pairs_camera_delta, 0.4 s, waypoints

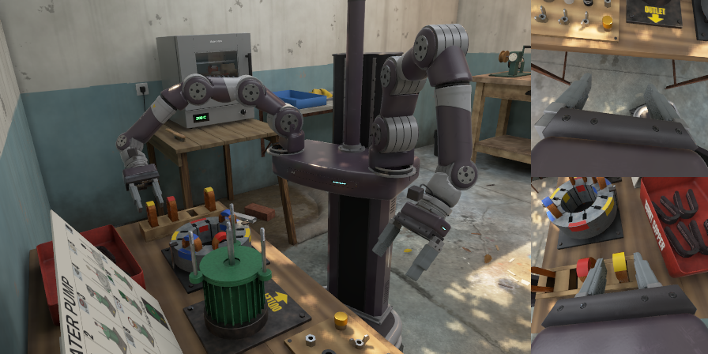R -333 79 1096, 42 81 -42, -86 20 -46, 49. L 275 177 802, -57 82 1, -39 -28 87, 94. Base. Camera 532, -5 -94 -35

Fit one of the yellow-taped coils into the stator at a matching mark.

R: position x=-1 y=+2 z=+1 grip=-40 | L: position x=+0 y=+0 z=+0
